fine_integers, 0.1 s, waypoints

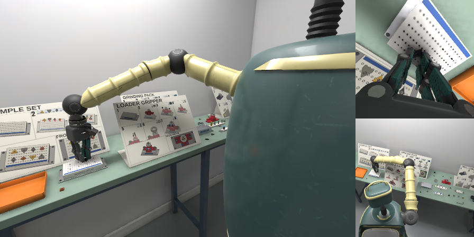R 775 227 928, 9 2 -100, -22 98 0, 17. Base. Camera 35 418 1276, 64 -72 -28, -75 -66 -2
77490,22678,92818,-3342,30333,188,1740,0,0,0

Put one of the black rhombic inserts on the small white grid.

77304,22770,94199,-3340,30281,230,1742,11,0,8
